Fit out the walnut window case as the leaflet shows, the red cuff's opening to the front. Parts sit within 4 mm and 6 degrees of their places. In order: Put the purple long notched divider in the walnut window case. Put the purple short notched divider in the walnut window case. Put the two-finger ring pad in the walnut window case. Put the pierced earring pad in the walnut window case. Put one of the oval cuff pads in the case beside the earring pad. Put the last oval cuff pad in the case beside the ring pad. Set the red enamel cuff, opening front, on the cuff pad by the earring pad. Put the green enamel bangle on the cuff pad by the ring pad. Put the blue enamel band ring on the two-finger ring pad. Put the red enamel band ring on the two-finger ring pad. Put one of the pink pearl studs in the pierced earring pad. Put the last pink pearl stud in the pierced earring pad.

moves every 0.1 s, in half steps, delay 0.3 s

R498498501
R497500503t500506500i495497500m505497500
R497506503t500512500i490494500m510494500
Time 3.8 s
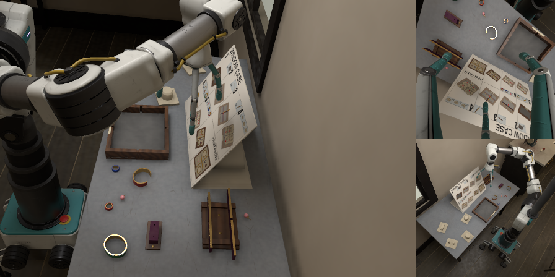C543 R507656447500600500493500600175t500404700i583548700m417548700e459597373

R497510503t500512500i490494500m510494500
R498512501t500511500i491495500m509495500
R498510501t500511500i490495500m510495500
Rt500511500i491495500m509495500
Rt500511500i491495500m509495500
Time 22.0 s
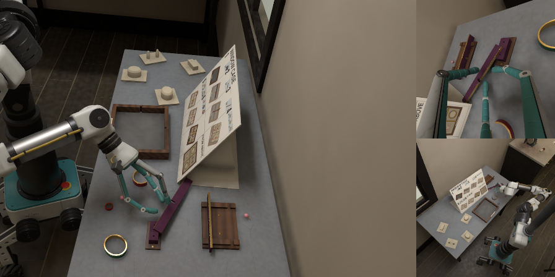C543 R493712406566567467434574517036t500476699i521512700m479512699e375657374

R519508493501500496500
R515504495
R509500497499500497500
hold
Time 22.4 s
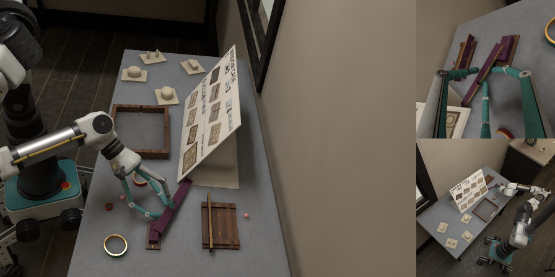C543 R496715405568565467437576517036t500476699i521512700m479512699e376657374

hold
hold
Rt500502501i497499500m502499501
hold
Ri497499500m503499500
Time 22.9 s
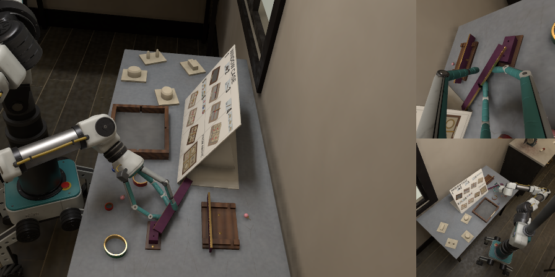C543 R497715404569564466438576517035t500476700i521512700m479512699e377657374

Rt500502501i497498500m504498500
Rt500503501i497498500
Rt500503500m503498500
Rt500505499
Rt500505499
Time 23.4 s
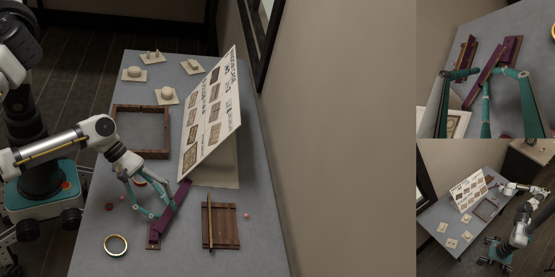C543 R497715404569564466438576517028t500478701i517510700m483510700e376657374

hold
Rt500504500
Rt500504500
Rt500504500
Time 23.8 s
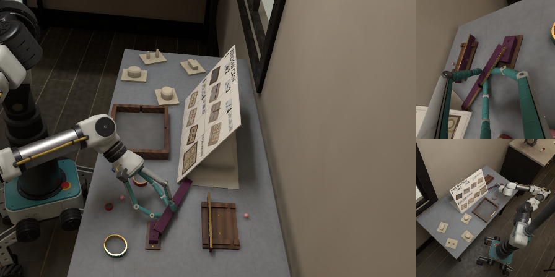C543 R497715404569564466438576517021t500484700i516509700m485509700e376657374

Rt500505499
Rt500506498
R502496501t500506498
R506494499500504500500t500506498
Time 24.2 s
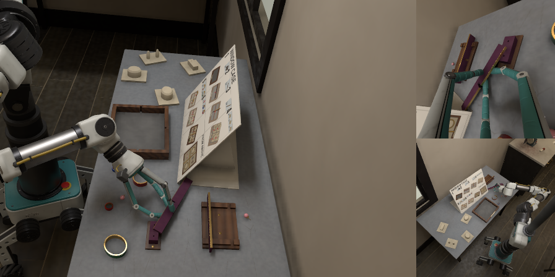C543 R497715404569564466438576517018t500489700i516509700m485509700e376657374

R509492497500506500500m500499499
R510488495500510500500t500505499m499499499
R514486493500514500500t500505499i499498500e533506498
R517480492500516500500i499498499m499497500e542506499
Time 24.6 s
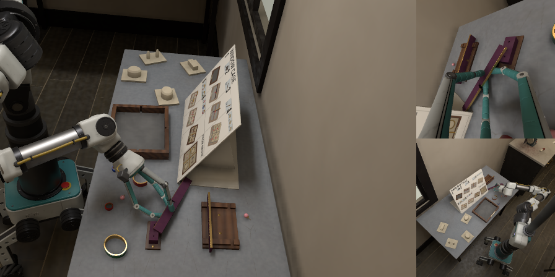C543 R498715404569564465438576517016t500492699i515509700m485510700e378657374

R518478490500520500500t500505498i499497499m499496500e549506498
R518474488500522500500t500506498i500496499m500496500
R514468485501520503500
R508460484504514505500
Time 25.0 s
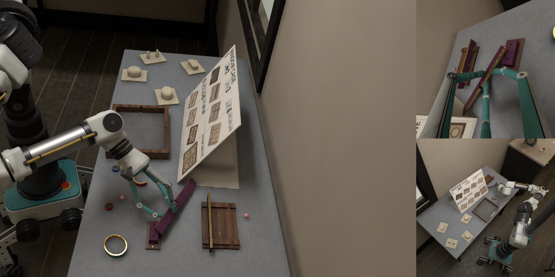C543 R501712402566564460439576523016t500494699i515510699m484510699e384658374

R502452482506508509500
R496448481510502511500e488502500
R493444478510498514500e481506500
R491444477510494514500
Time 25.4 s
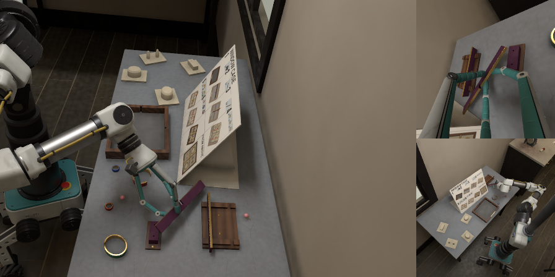C543 R502706398559567456439574530015t500494699i515509699m484509700e390657373

R490448479510494514500
R492456483507496512500
R493468488506498509500
R497480493502498504500
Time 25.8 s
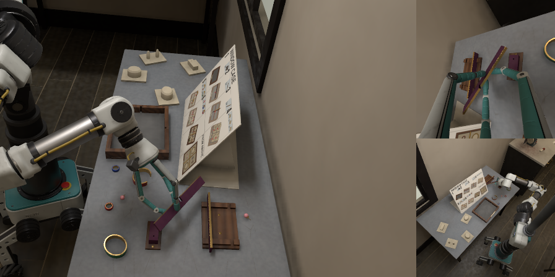C543 R501698395555574461433567533015t500494699i515509699m484509700e388658374

hold
hold
hold
hold
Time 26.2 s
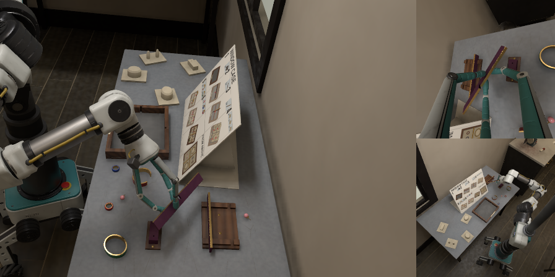C543 R501696394553576463431564533015t500494699i515509699m484509700e388657373

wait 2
R484496502
R470496506502500501500
R444496516502498504500e453522505
R422494532506494506500
R407494558510490514500
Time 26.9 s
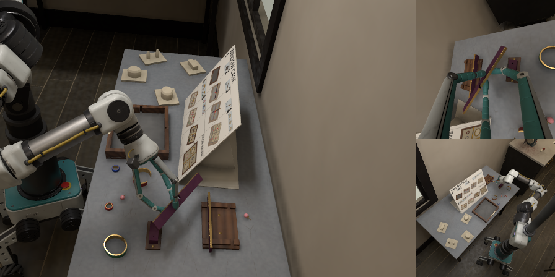C543 R499696394553576463431564533015t500494699i515509699m484509700e387657373

R404492585515484522500e469510504
R416492610517480528500e514494497
R431492624517476533500e548468489
R447494635519474536500e581440482
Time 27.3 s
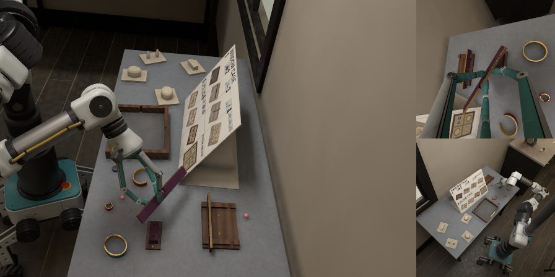C543 R486695402550581469426558532015t500494699i515509699m484509700e379660375

R458494640517472540500e609430483
R471494643517472540500e631432493
R478494643516472541500e645436504
R483494642513472542500
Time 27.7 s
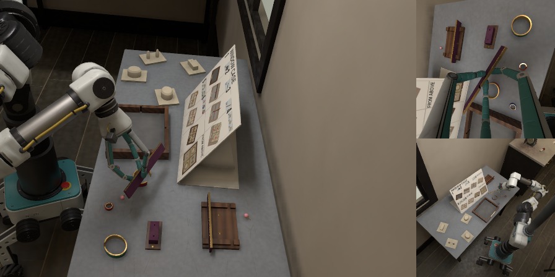C543 R475696424537591484412540526015t500494699i515509699m484509700e390653372

R488494643513472542500
R492498640511472541500
R492502636510472540500
R493510624508474536500e631444562
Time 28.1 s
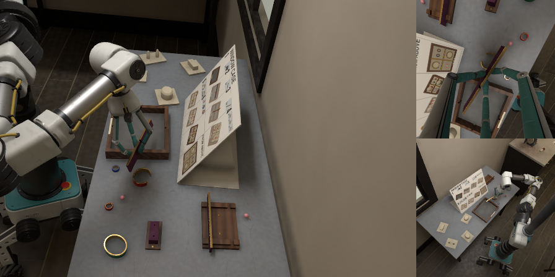C543 R471695447517598495402517513015t500494699i515509699m484509700e417641375

R493518613505476532500e615454566
R495532588504482524500e585468556
R494542563503488517500e560484544
R496544536503494509500
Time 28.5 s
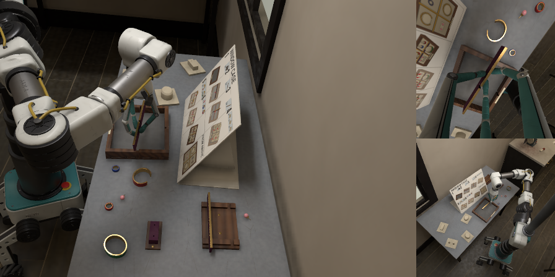C543 R469698470494600501400494497015t500494699i515509699m484509700e441630386

R496538517502496504500
R497524505
hold
hold
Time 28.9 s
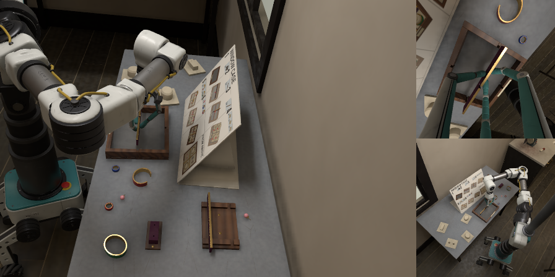C543 R468704476488599501401488493015t500494699i515509699m484509700e449628392

hold
R497498501
hold
hold
hold
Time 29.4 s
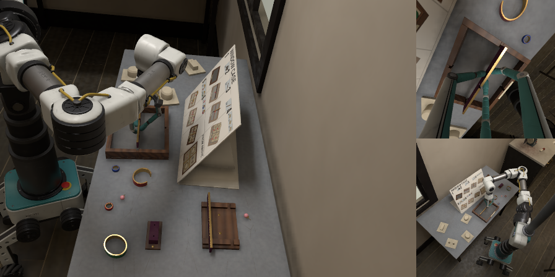C543 R468706477488599501401488493015t500494699i515509699m484509700e449629392

hold
R497502501
R499508502499500497500
R499512502
R498514503
R496514502
R496516502
R497520501
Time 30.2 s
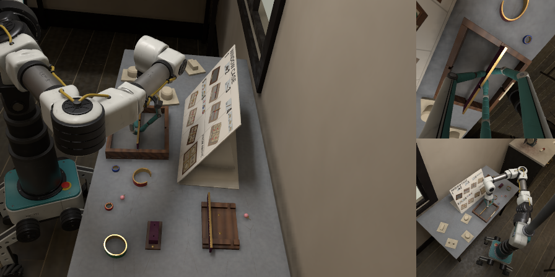C543 R468707476489599501401489493015t500494699i515509699m484509700e449629392

R497524501
R497526501
R499522502
R499514502
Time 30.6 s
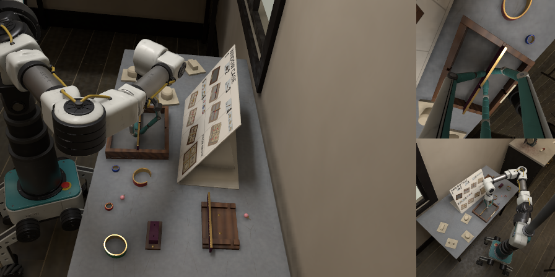C543 R468711476489599501401489493015t500494699i515509699m484509700e449630392

hold
hold
hold
Rt500502499i500499500m500499500
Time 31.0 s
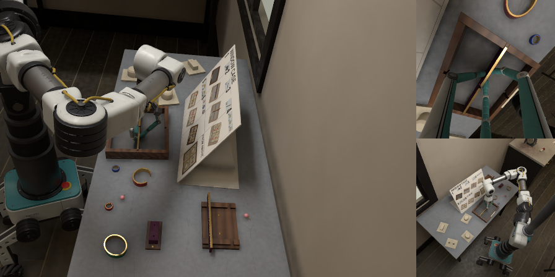C543 R468714477489599501401489493015t500494699i515509699m484509700e450630392

Rt500501500i500499500m500499500
Rt500499500i501500500m499500500
Rt500499500i501500500m498500500
Rt500498500i502501500m498501500
Rt500498500i503501500m497501500
Rt500493500i506503500m495502500
Rt500484500i510505500m491505500
Rt500482500i511506500m490506500
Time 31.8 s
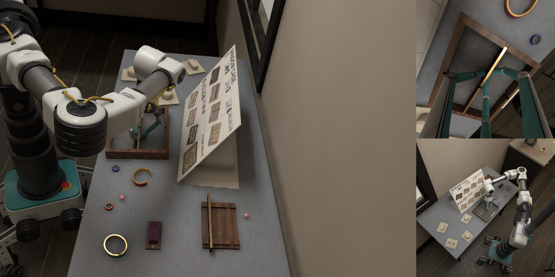C543 R468714477489599501401489493021t500491699i517511699m482511700e450630392

Ri506503500m494504500
Rt500495500i501501500m499501500
Ri498499500m502499500
Ri497498500m503498500
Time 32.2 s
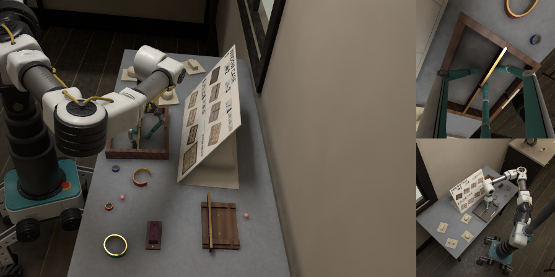C543 R468714477489599501401489493050t500471699i528516699m472517700e450630392

R499488502
R500474500
R504448493
R509432482
R519430453
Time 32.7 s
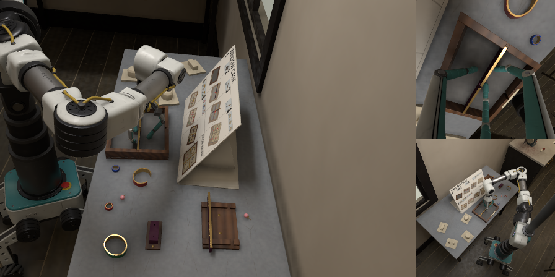C543 R468713477489599501401489493046t500471700i525515699m475515700e450630392

R527442422499500497500
R535462392501502496500
R540478373499502494500
R545490365499502494500
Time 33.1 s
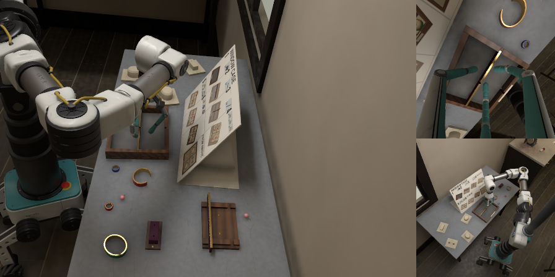C543 R471703470489599501401489493046t500471700i525515699m475515700e444630388

R552496362
R560498365498502496500e430526471
R568498367497502493500e445524481
R573498371e466518487
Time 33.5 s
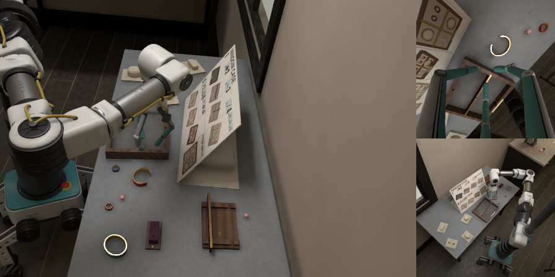C543 R479701449492600502401492494046t500471700i525515699m475515700e429635379

R578498374497502493500e480512494
R583498377
R588498381499502494500
R593496384499502494500
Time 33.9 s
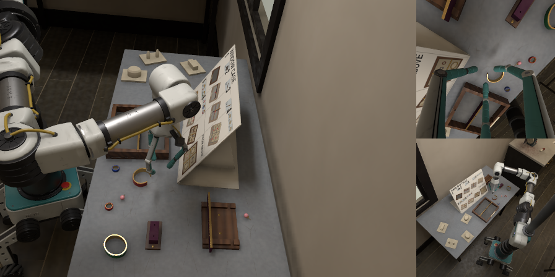C543 R491701428494600502400495495046t500471700i525515699m475515700e422638377

R595496388497502493500
R596498393
R596498398
R587500407496502495500
